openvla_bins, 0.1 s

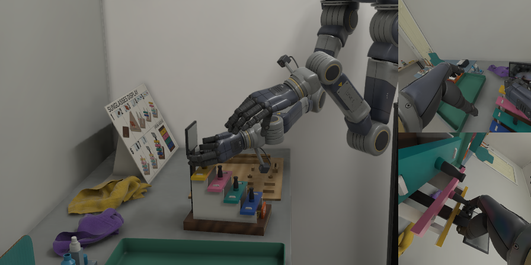R -13 68 1508, -94 15 30, -25 27 -93, 29, tips 16 24 124, 24 67 125, 7 67 125, -10 43 56, -22 42 50. L 118 -9 1330, -44 84 33, 76 15 64, 96, tips 15 12 123, 21 -106 124, 4 -106 125, -13 -107 122, -28 -104 102. Base. Camera 1438, -4 -97 -26

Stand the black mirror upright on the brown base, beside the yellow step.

128 130 129 128 128 128 37 128 128 128 128 128 128 128 128 128 128 128 128 128 128 128 128 128 128 128 128 128 255 128 128 128 128 128 128 128 128 128 128 128 128 128 128 128 128 128 128
